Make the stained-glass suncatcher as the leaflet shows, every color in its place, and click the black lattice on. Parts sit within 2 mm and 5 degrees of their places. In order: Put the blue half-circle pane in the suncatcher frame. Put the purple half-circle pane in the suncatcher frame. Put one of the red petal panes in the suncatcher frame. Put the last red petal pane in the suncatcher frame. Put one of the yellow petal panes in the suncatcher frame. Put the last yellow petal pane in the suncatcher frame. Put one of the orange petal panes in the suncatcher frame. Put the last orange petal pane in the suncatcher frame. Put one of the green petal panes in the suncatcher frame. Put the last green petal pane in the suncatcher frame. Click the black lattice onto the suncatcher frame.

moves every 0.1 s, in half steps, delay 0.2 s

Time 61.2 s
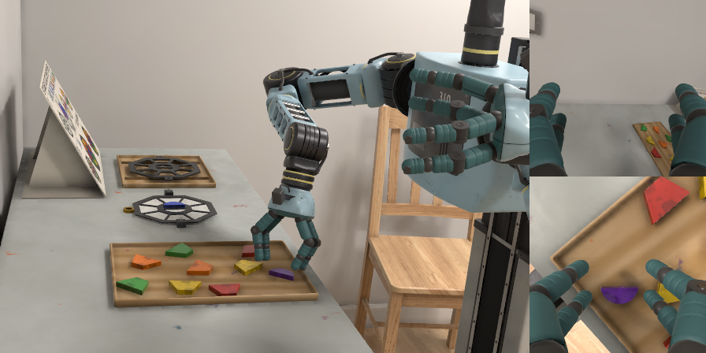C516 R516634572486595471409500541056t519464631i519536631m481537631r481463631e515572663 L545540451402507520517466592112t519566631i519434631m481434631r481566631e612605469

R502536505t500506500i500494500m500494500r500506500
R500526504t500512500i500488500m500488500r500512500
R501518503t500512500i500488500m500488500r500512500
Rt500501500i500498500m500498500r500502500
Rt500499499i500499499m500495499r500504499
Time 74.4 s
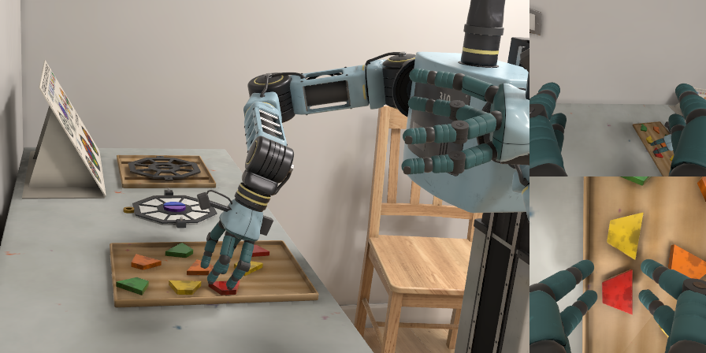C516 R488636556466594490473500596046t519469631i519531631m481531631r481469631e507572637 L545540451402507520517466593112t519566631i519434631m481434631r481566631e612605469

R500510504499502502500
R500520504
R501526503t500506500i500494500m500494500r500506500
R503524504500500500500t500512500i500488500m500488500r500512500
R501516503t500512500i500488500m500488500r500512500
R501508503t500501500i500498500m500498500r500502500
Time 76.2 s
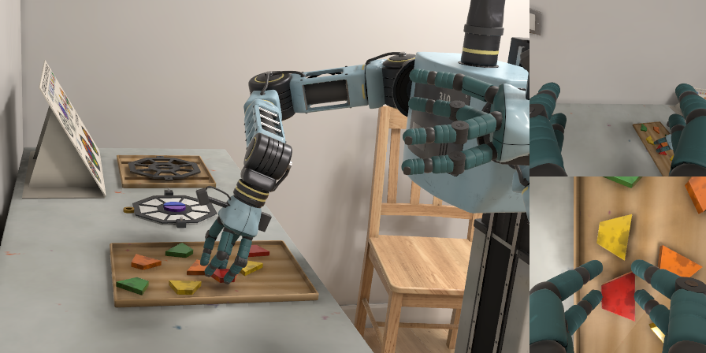C516 R486634563465593490473500596027t519478630i519521630m481526631r481475631e508570644 L545540451402507520517466592112t519566631i519434631m481434631r481566631e612605469

R454482640e544472618
R453486642e553474614
R455490643e559474606
R455494643e562478594
R452494644
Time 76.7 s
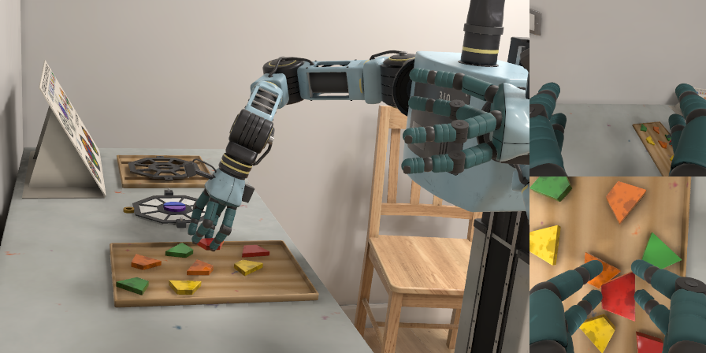C516 R477630590466593490473501596027t519478630i519521630m481526631r481475631e516565668 L545540451402507520517466592112t519566631i519434631m481434631r481566631e612605469

R453494642
R453496642
R453498642502502501500
R453500642
R453500642
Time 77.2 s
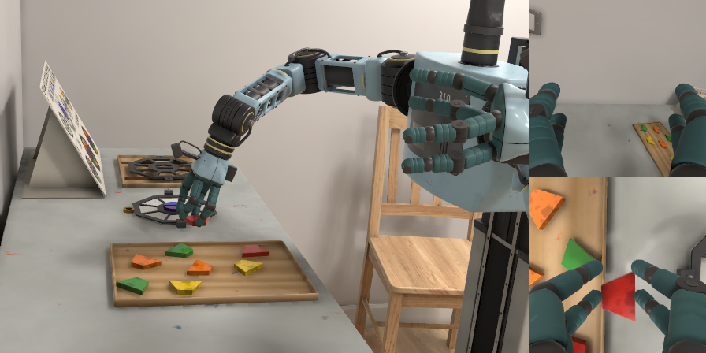C516 R467629618466593490473501596027t519478630i519521630m481526631r481475631e530562684 L545540452402507520517466593112t519566631i519434631m481434631r481566631e612605469

R453500642
R455502643
R455506643
R455508643
R454510640
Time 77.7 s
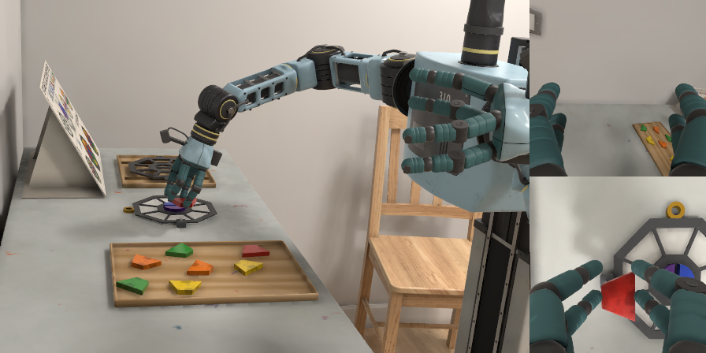C516 R457630646466593490474500596027t519478630i519521630m481526631r481475631e540560690 L545540452402507520517466593112t519566631i519434631m481434631r481566631e612605469

R457512631
R463518614
R472520587
R480522562
R491516536
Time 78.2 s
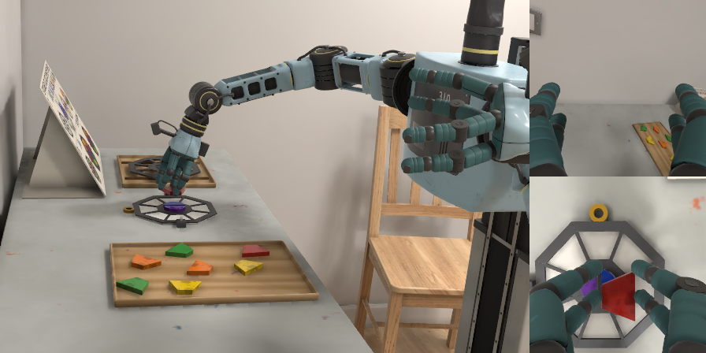C516 R449633671466593490474501596027t519478630i519521630m481526631r481475631e540561690 L545540452402507520517466593112t519566631i519434631m481434631r481566631e612605469

R496508516
hold
hold
hold
hold
hold
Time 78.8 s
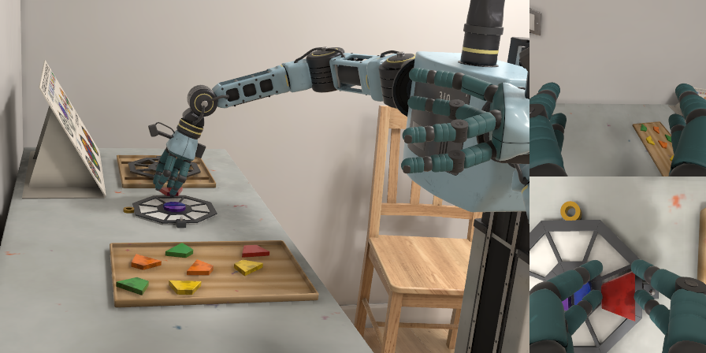C516 R447635676465593491474500597027t519478630i519521630m481526631r481475631e539562690 L545540452402507520517466593112t519566631i519434631m481434631r481566631e612605469

R502498496
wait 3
R503498499
hold
hold
R502508501
R501516503
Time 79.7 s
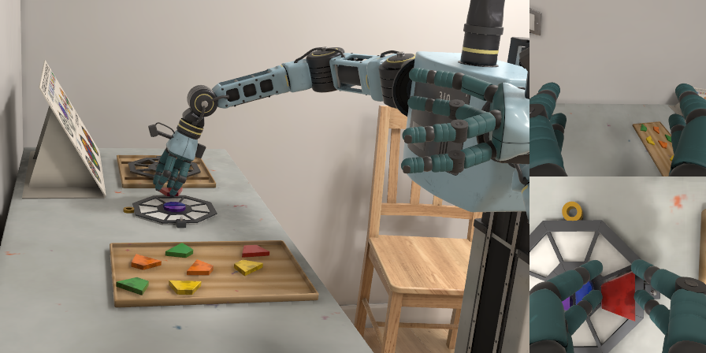C516 R447635675465593491474500597027t519478630i519521630m481526631r481475631e539562690 L545540452402507520517466593112t519566631i519434631m481434631r481566631e612605469

R501520503
R502518501
R502514501t500498500i500502500m500497499r500502499
R503510499t500496501i500505501m500501500r500499500
Rt500494501i500507501m500502500r500497500
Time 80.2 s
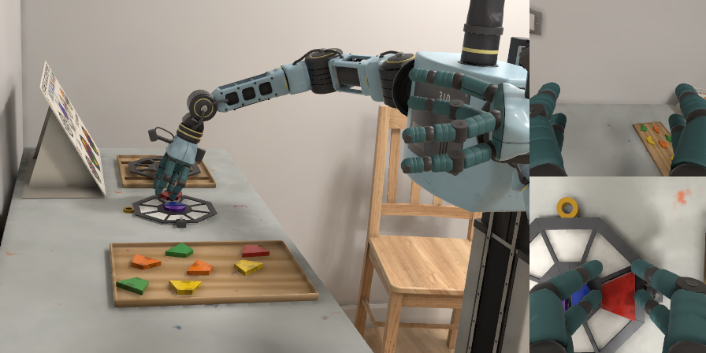C516 R447639675465593491474500597028t519477630i519522630m481526631r481475631e538562689 L545540452402507520517466593112t519566631i519434631m481434631r481566631e612605469

Rm500503500r500497500
Rr500497500
Rm500503500
Rr500497500
Rm500503500
R502492501
R502476501m500504501r500496501
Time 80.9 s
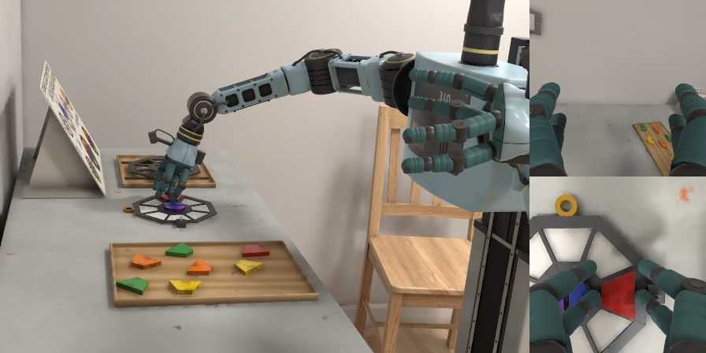C516 R447639675465593491474500597040t519471631i519528631m481527631r481473631e538563689 L545540452402507520517466593112t519566631i519434631m481434631r481566631e612605469

R508462493t500498500i500503500m500507501r500494501
R518456478m500505501
R533458452500498500500t500498500m500501500r500499500
R551464425501496498500
R565472405
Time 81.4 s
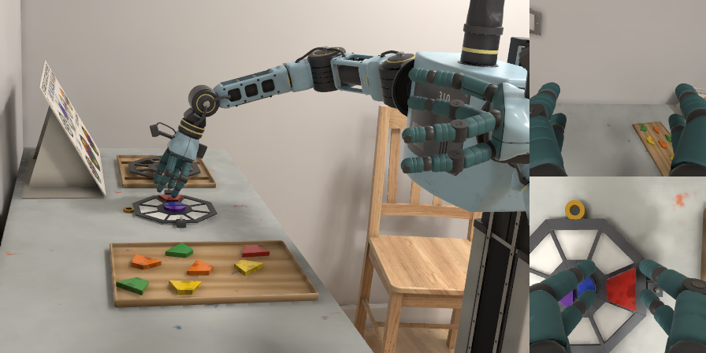C516 R449634674465593491474500597044t519470631i519530631m481533632r481468631e540561690 L545540452402507520517466593112t519566631i519434631m481434631r481566631e612605469

R575476395499496497500
R578482389499496497500r500501500
R578486389
R578490389499496497500
R579494387
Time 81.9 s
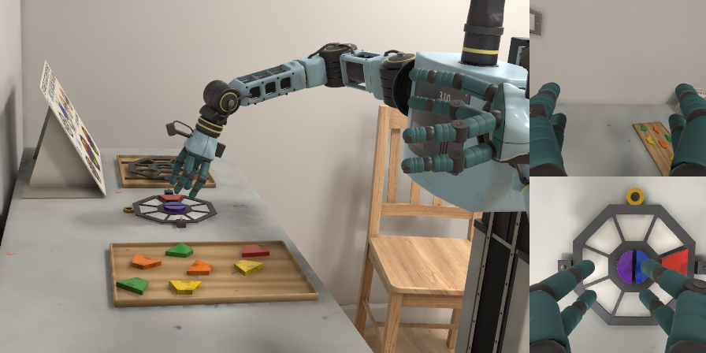C516 R463629652466594491471499596045t519469631i519531631m481532631r481468631e547559694 L545540452402507520517466593112t519566631i519434631m481434631r481566631e612605469

R580496386499496497500
R580498386499496497500
R579500387499496497500e465504485
R580502390499496497500e457504478
R578506389499496497500
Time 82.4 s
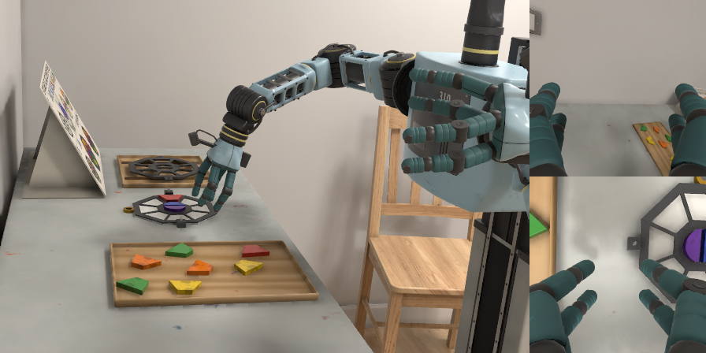C516 R478628630467594490470499595045t519469631i519531631m481532631r481469631e544560693 L545540452402507520517466593112t519566631i519434631m481434631r481566631e612605469

R580510390499496497500
R574512396499496497500
R565516410499496497500
R552520428
R539524448
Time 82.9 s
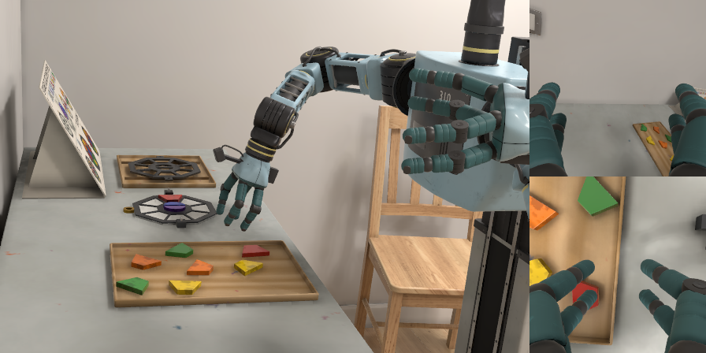C516 R492630610469594490467500595045t519469631i519531631m481532631r481469631e535561687 L545540451402507520517466593112t519566631i519434631m481434631r481566631e612605469

R525520468499498497500
R514514485
hold
R503502499
hold
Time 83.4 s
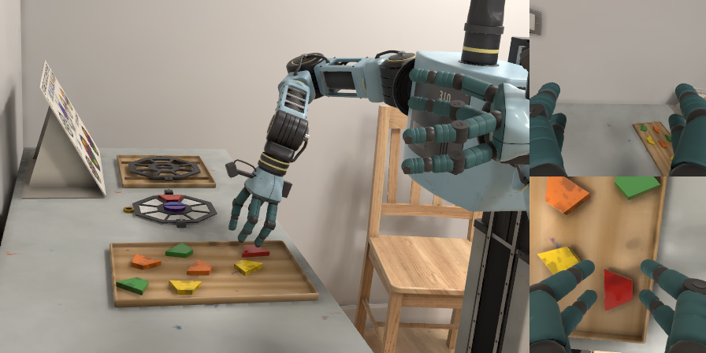C516 R498634601470595489466500594045t519469631i519531631m481532631r481469631e528565681 L545540451402507520517466593112t519566631i519434631m481434631r481566631e612605469

hold
hold
hold
R501500503
R500500504
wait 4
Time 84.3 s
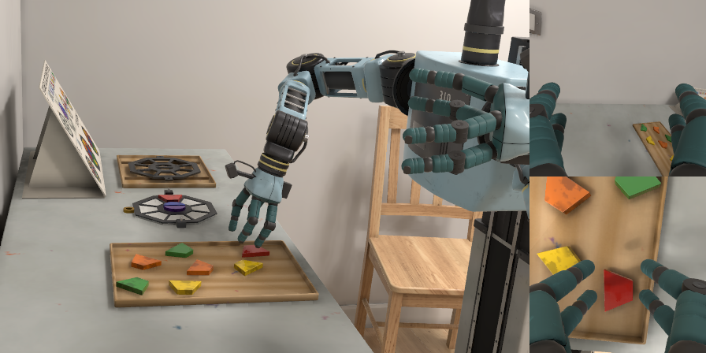C516 R498634602471595489466500594045t519469631i519531631m481532631r481469631e528565681 L545540451402507520517466593112t519566631i519434631m481434631r481566631e612605469

R504512502
R504526502501500503500
R504536502
R504536502t500506500i500494500m500494500r500506500
R504526502t500512500i500488500m500488500r500512500
R502518501t500512500i500488500m500488500r500513500
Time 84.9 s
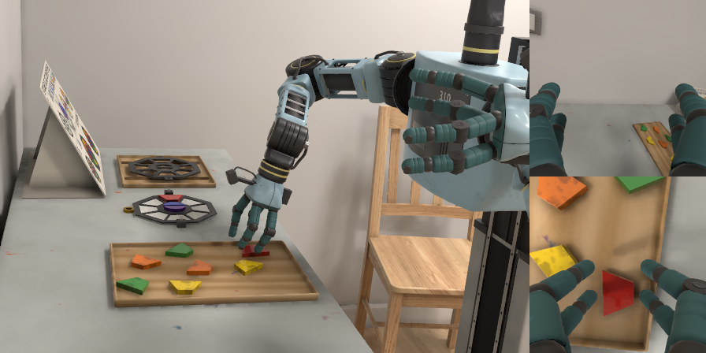C516 R498639602470595490466499594044t519470631i519530631m481531631r481470631e527567680 L545540451402507520517466593112t519566631i519434631m481434631r481566631e612605469

Rt500502499i500497499m500496499r500504499
R501508503t500499499i500498499m500495498r500505498
hold
Ri500499499
hold
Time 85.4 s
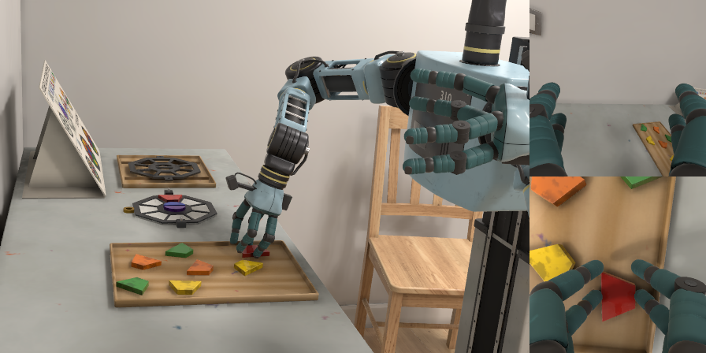C516 R499640601470595489466500594027t519478630i519521631m481526631r481475631e527568680 L545540451402507520517466592112t519566631i519434631m481434631r481566631e612605469

hold
R501488503
R499472506e502482505
R487456518
R471450535500502500500
R446454558500504500500
R424462580500506500500
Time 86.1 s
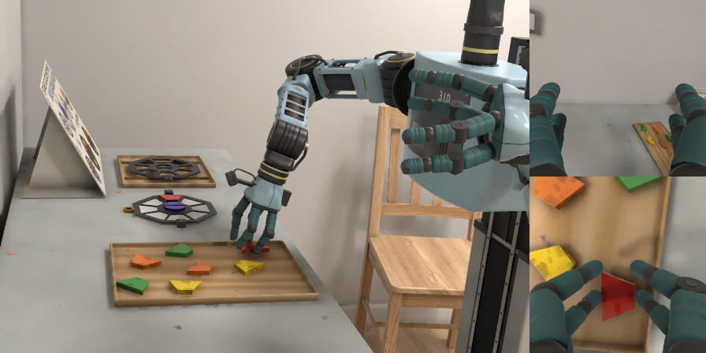C516 R497636603470595490466499594026t519478630i519520630m481526631r481475631e529565682 L545540451402507520517466593112t519566631i519434631m481434631r481566631e612605469

R408472595500506500500
R401482603500506500500
R401488604
R400494606499504502500
R400500606499506502500
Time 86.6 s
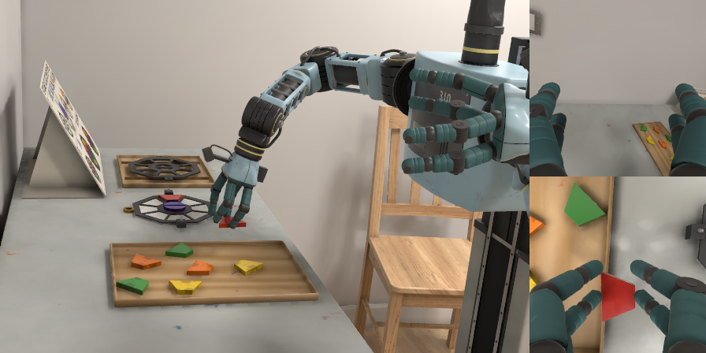C516 R481630619470595490469500595026t519478630i519520630m481526631r481475631e537561689 L545540452402507520517466593112t519566631i519434631m481434631r481566631e612605469

R402506605
R411514596502506501500
R422520584
R442526563501504503500
R461528541501504503500
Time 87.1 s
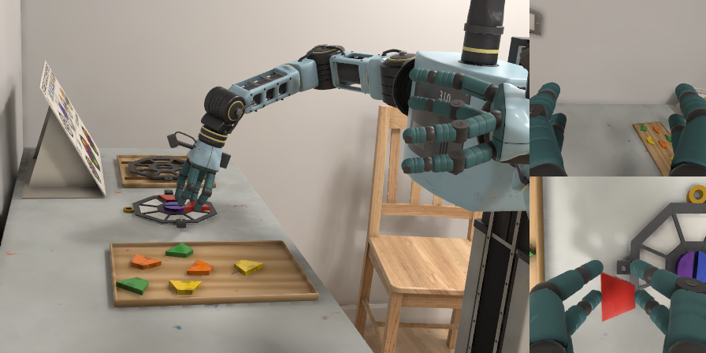C516 R462631640470595491472501596026t519478630i519520630m481526631r481475631e537561689 L545540452402507520517466593112t519566631i519434631m481434631r481566631e612605469

R479522523
R493512510
hold
hold
hold
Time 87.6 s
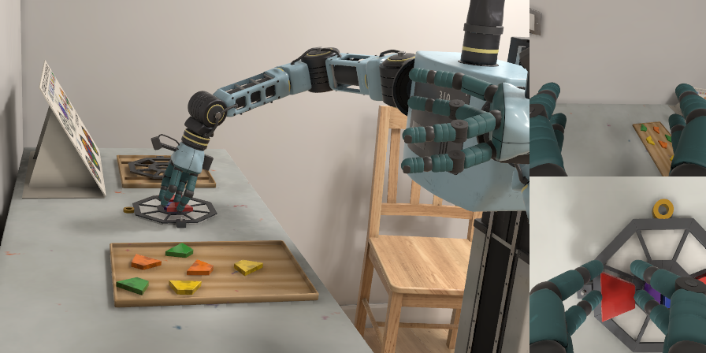C516 R455635647469595492474500597026t519478630i519520630m481526631r481475631e536562688 L545540452402507520517466593112t519566631i519434631m481434631r481566631e612605469

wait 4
R503508499
R504518497
R501522498
R501520498
R502514501t500498501i500502501m500497500r500503500
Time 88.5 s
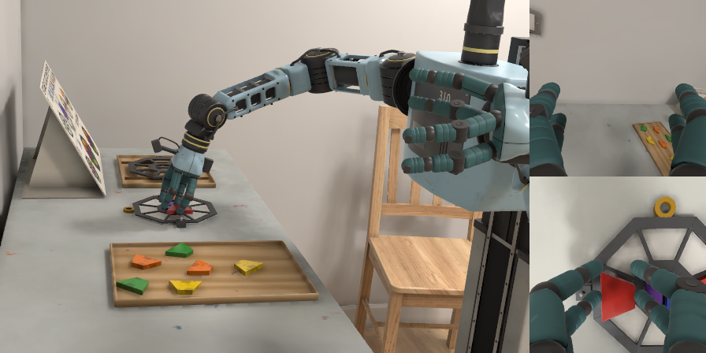C516 R455638646469595492474500597026t519478630i519520630m481526631r481475631e535562687 L545540452402507520517466593112t519566631i519434631m481434631r481566631e612605469

R502510501t500495501i500506501m500501500r500499500
Rt500494500i500508501m500502500r500497500
Rt500495500m500503500r500497500
Rr500496500
hold
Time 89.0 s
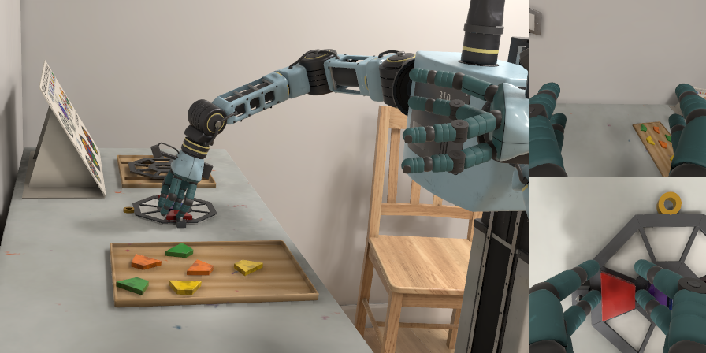C516 R455640646469595492474500597038t519472631i519527631m481528631r481474631e535563687 L545540452402507520517466593112t519566631i519434631m481434631r481566631e612605469

Rm500502500r500496501
R503500499i500501500r500495501
hold
Rr500494501
hold
Rm500503501
Rr500493501
R502498501
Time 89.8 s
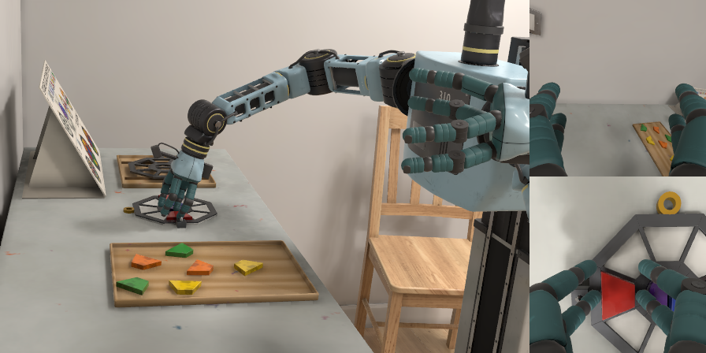C516 R455640646469595492474500597041t519471631i519529631m481528631r481473631e535563687 L545540452402507520517466593112t519566631i519434631m481434631r481566631e612605469

R502486501r500492501
R504470497500498500500t500497500i500503500m500506500r500489501
R511458483500492500500
R522454464500484500500t500498500i500502500m500503500r500492500
R539460437501476498500m500499500r500500499
R555466413501470498500r500504499e499488502
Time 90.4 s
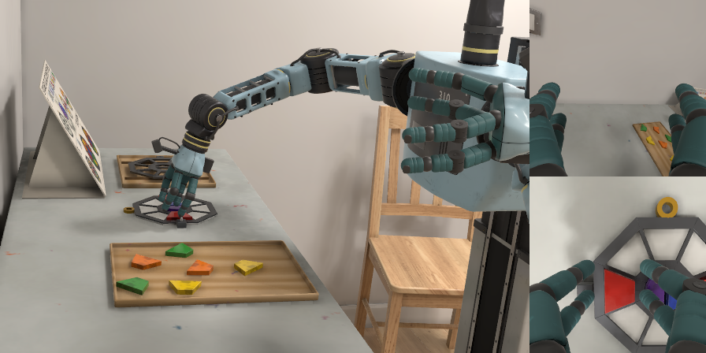C516 R456634644469595491471500596045t519469631i519531631m481533631r481464632e536562688 L545540452402507520517466593112t519566631i519434631m481434631r481566631e612605469

R565474396499468497500r500505500
R571480390499468497500r500504500
R573486387499470497500
R573488387498470499500
R574492385498470499500
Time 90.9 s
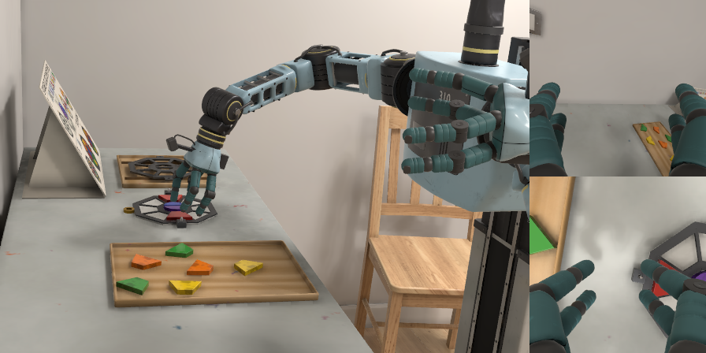C516 R468629625473595485452500588045t519469631i519531631m481531631r481468631e535560687 L545540452402507520517466593112t519566631i519434631m481434631r481566631e612605469

R575496386498470499500
R575500386498470499500e457506465
R574502387497470501500e453506456
R574506387497470501500
R573508391497470501500
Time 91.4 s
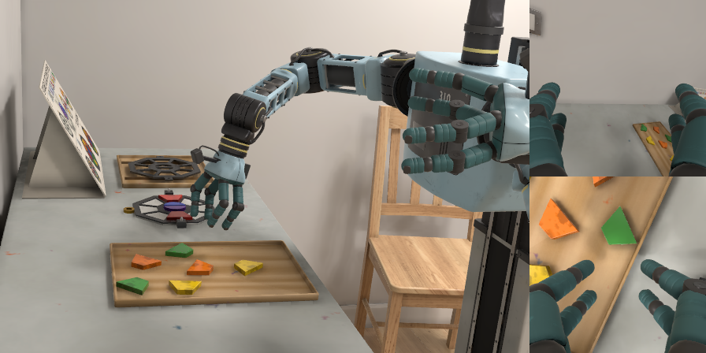C516 R481629604476595480437500577045t519469631i519531631m481531631r481468631e529562683 L545540452402507520517466593112t519566631i519434631m481434631r481566631e612605469

R567514402497470501500
R558518415496472503500
R545522437496476503500
R532524458496480503500
R520518479
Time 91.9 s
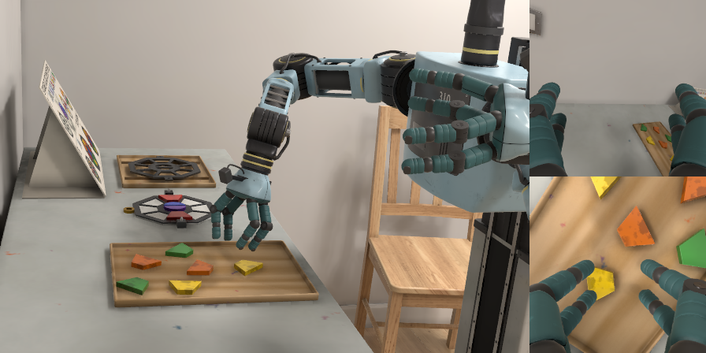C516 R495631582479594474421500562045t519469631i519531631m481531631r481468631e518565670 L545540451402507520517466593112t519566631i519434631m481434631r481566631e612605469

hold
R504502497498498499500
R502500501
hold
hold
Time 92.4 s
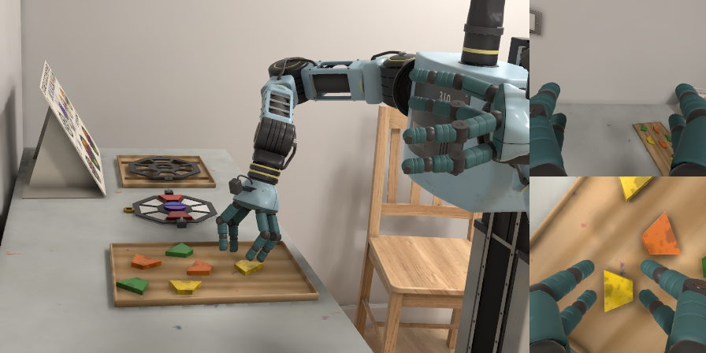C516 R498634579480594472418500557045t519469631i519531631m481531631r481468631e517567669 L545540451402507520517466593112t519566631i519434631m481434631r481566631e612605469

R500514504
R500528504
R500536504
R501536503t500506500i500494500m500494500r500506500
R501526503t500512500i500488500m500488500r500512500
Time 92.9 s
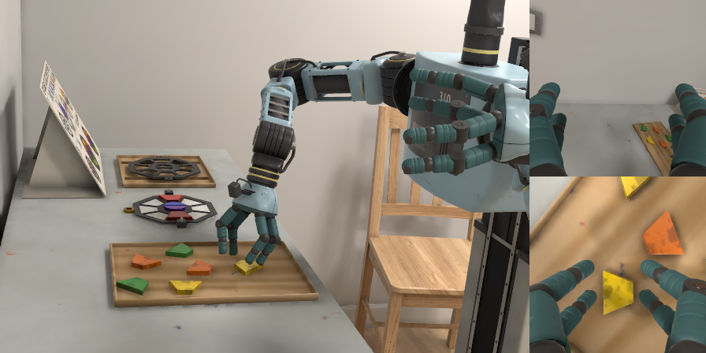C516 R497637579481594472418500557045t519469631i519531631m481531631r481468631e517568668 L545540451402507520517466593112t519566631i519434631m481434631r481566631e612605469

R504518502t500512500m500488500r500512500
Rt500502500i500499500m500498500r500502500
Rt500498499i500499499m500495498r500503498
hold
R501508503i500499499r500503499
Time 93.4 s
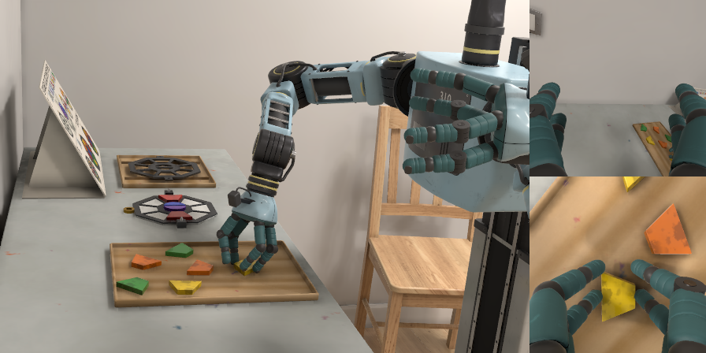C516 R497640579480594472418500557027t519479631i519522631m481527632r481475631e517569668 L545540451402507520517466593112t519566631i519434631m481434631r481566631e612605469

hold
hold
R503488504
R500472504498502499500
R493462510500516496500
R486462520502530492500
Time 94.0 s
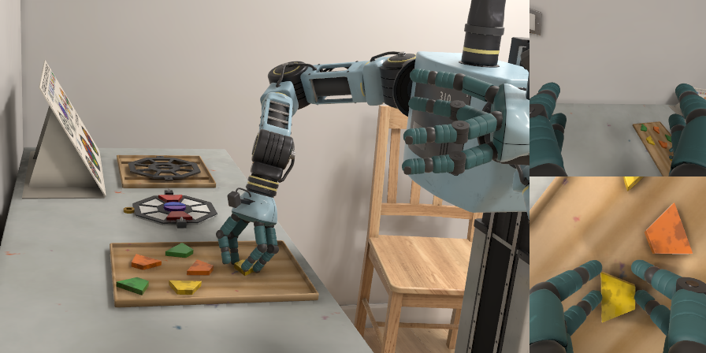C516 R497639579481594472418500557028t519477630i519521630m481526630r481474631e518569668 L545540451402507520517466592112t519566631i519434631m481434631r481566631e612605469

R474470534504542487500
R464478545504548487500e504478511
R455482554504550487500e508482515
R452486559504550487500e510486516
R450488564504550488500e514492521
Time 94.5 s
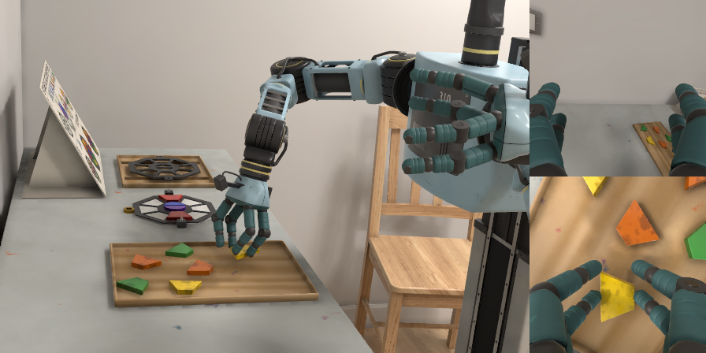C516 R492633586481596479436504577028t519477630i519521630m481525630r481474631e518565671 L545540451402507520517466592112t519566631i519434631m481434631r481566631e612605469

R451490567505550489500e512488520
R449492571506550492500
R448492572506550492500
R445494573506550492500
R446494576505552494500
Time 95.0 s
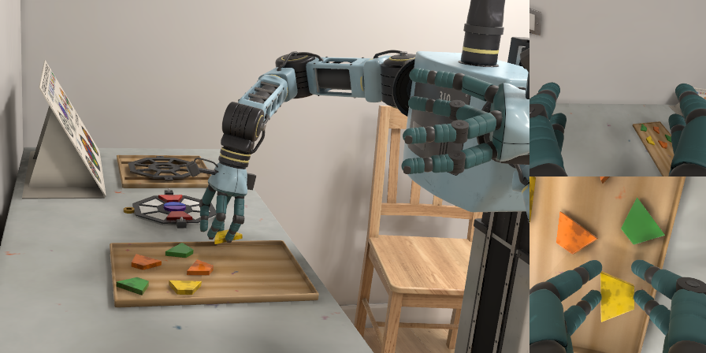C516 R482631599483598488466505594028t519477630i519521630m481525630r481474631e521563674 L545540451402507520517466593112t519566631i519434631m481434631r481566631e612605469

R446494576507552495500
R445496578506552496500
R445496578508550497500
R448498577507550499500
R448498577507550499500
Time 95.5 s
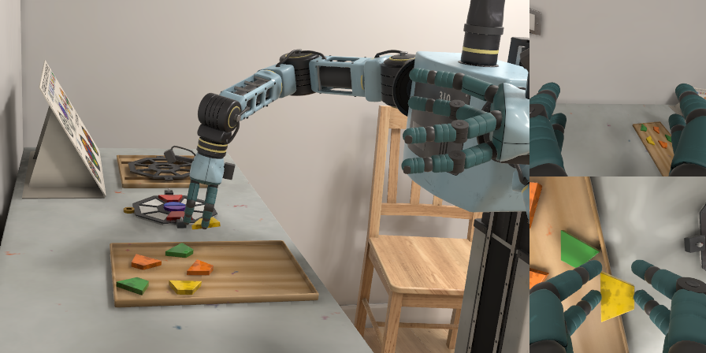C516 R470631614485599498502503600028t519477630i519521630m481525630r481474631e523563677 L545540451402507520517466593112t519566631i519434631m481434631r481566631e612605469

R448498577507552499500
R450498578506552501500
R450500578508552502500
R451500576509550504500
R452502574509550504500
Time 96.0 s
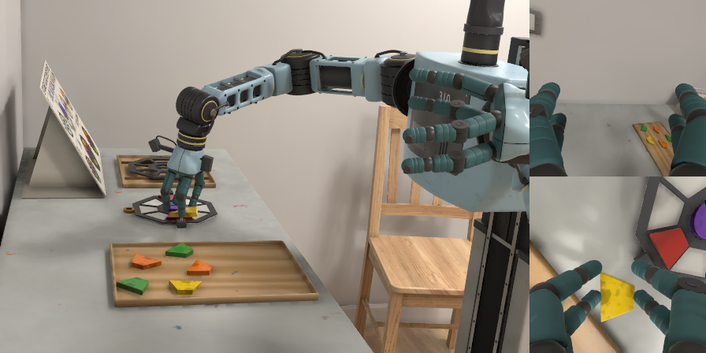C516 R460630630487599507537498593028t519477630i519521630m481525630r481474631e523563677 L545540451402507520517466593112t519566631i519434631m481434631r481566631e612605469

R452502572509550504500
R455502571508550506500
R456502570508550506500
R457504568509550509500e485496481
R458506566509550509500
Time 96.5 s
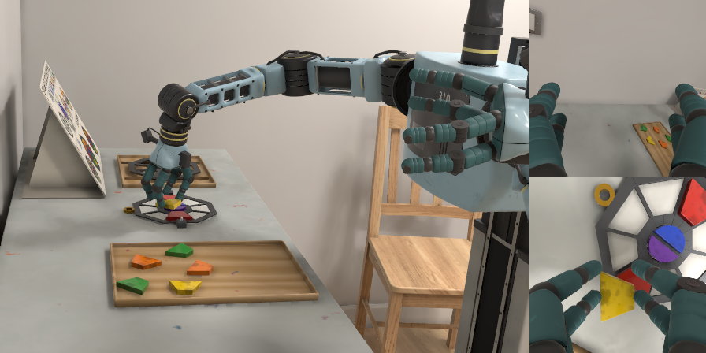C516 R450631645489598517567495574028t519477630i519521630m481525630r481474631e521563674 L545540452402507520517466593112t519566631i519434631m481434631r481566631e612605469

R460506563510550512500
R464508558510550512500
R470512552510550512500
R476516544512548513500
R483520534509546513500
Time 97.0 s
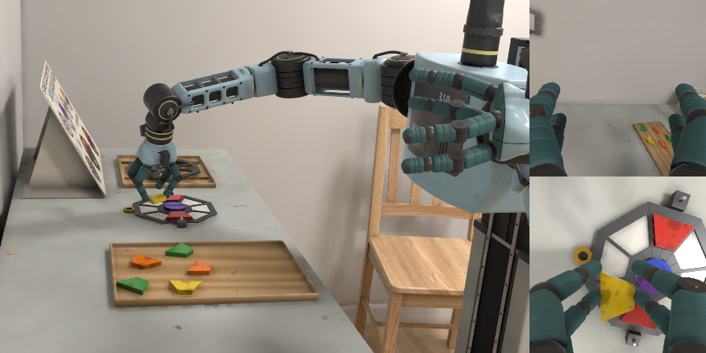C516 R442633657491596526589496546028t519477630i519521630m481525630r481474631e517564669 L545540452402507520517466593112t519566631i519434631m481434631r481566631e612605469

R492516521508532511500
hold
R501502503503506504500
hold
hold
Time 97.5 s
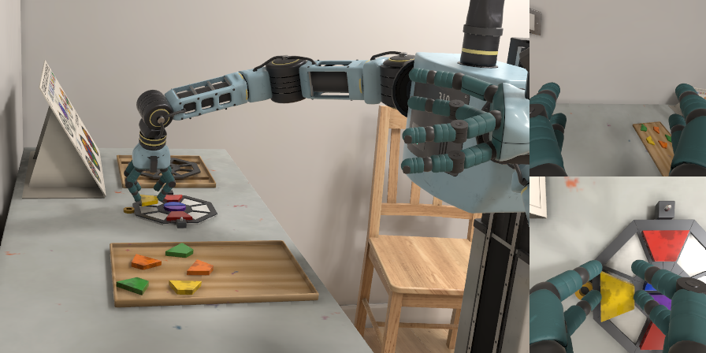C516 R439636662491594533596500527028t519477630i519521630m481525630r481474631e515565666 L545540452402507520517466593112t519566631i519434631m481434631r481566631e612605469

hold
R502506501
R503514499500498500500
R503518499
R503518499
R502514501t500499501i500502501m500498500r500503500
